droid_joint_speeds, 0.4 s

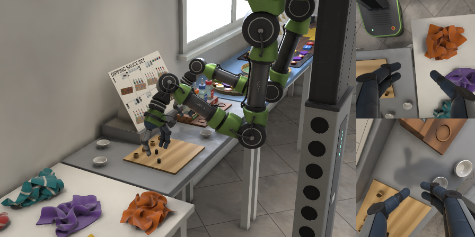R joints -12 8 101 15 -76 155, 542 -102 115, -5 -4 -100, -79 -60 6, 21, tips 0 -20 146, 12 18 147, -12 19 147. L joints 20 -4 129 -35 -100 -134, 387 399 198, 0 0 -100, 17 99 0, 59, tips 0 38 145, 12 -38 146, -12 -38 146. Torso joints 693. Base. Camera -435 1652 968, 46 -79 -40, -87 -50 -1

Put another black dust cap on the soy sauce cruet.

[-0.45, 0.29, -0.61, 0.02, 0.31, -0.10, 0.83, 0.000, 0.000, 0.000, 0.000, 0.000, 0.000, 0.000, 0.000, 0.000, 0.00, 0.00, 0.00, 0.00, 0.00, 0.00, 0.53, 0.000, 0.000, 0.000, 0.000, 0.000, 0.000, 0.000, 0.000, 0.000, 0.000, 0.000, 0.000, 0.000]
